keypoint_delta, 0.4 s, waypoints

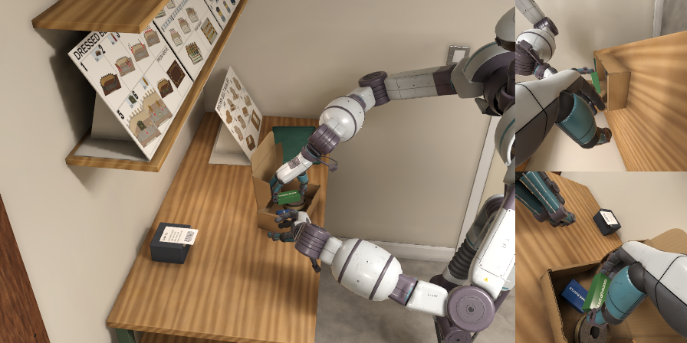R 101 1188 1576, -5 98 20, -96 1 -29, 78, tips 22 7 153, 30 106 154, 6 106 155. L 59 1182 1380, -73 51 47, -52 4 -85, 40, tips 22 -28 153, 29 -88 154, 6 -88 154. Base. Camera 2149, 0 57 82, 100 0 0

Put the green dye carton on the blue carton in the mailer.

R498516500486501494514499506t501526498i500482499m500491499 L500500501503501504498500496t500500500i500501500m500500500 B500500500
